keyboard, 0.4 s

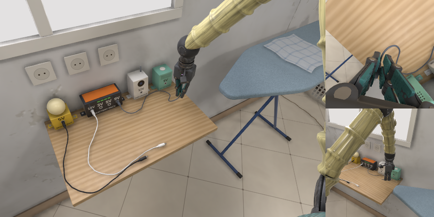R 123 663 726, 0 100 1, -90 0 43, 10. Camera 752, 4 73 68, 100 -6 0

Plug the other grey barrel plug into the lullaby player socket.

> a12 f10 w23 q24 x10
